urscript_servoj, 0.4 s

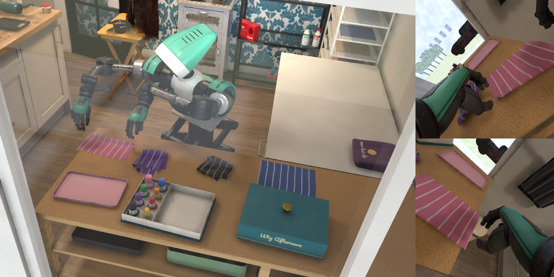R joints 99 67 -64 111 78 -66 19, 604 -228 868, 8 2 -100, 91 41 8, 34, tips 15 22 124, 24 71 125, 6 72 125, -10 41 66, -22 39 59. L joints 134 19 -97 120 66 -101 112, 494 -9 868, 16 9 -98, -95 -25 -18, 34, tips 15 -23 125, 24 -71 125, 6 -71 125, -10 -40 66, -22 -39 59. Torso joints 88. Base. Camera 1556 1143 1993, -67 -46 -59, -61 79 7
servoj([1.7292, 1.1769, -1.1218, 1.9319, 1.3555, -1.1509, 0.3269]) # right
rq_move(165) # right
set_thumb([0.015, 0.022, 0.124]) # right
set_index([0.024, 0.071, 0.125]) # right
set_middle([0.006, 0.072, 0.125]) # right
set_ring([-0.010, 0.041, 0.066]) # right
set_little([-0.022, 0.039, 0.059]) # right
servoj([2.3310, 0.3311, -1.6936, 2.0907, 1.1594, -1.7658, 1.9475]) # left
rq_move(166) # left
set_thumb([0.015, -0.023, 0.125]) # left
set_index([0.024, -0.071, 0.125]) # left
set_middle([0.006, -0.071, 0.125]) # left
set_ring([-0.010, -0.040, 0.066]) # left
set_little([-0.022, -0.039, 0.059]) # left
set_torso([0.088])
set_base([0.000, 0.000, 0.0000])

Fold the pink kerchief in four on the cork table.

servoj([1.8047, 1.0854, -1.1345, 1.8273, 1.3240, -1.3015, 0.4207]) # right
set_ring([-0.010, 0.041, 0.065]) # right
servoj([2.3615, 0.3665, -1.6589, 2.1078, 1.1976, -1.7840, 1.9165]) # left
set_little([-0.021, -0.039, 0.059]) # left
set_torso([0.087])
set_base([0.000, 0.000, -0.0001])
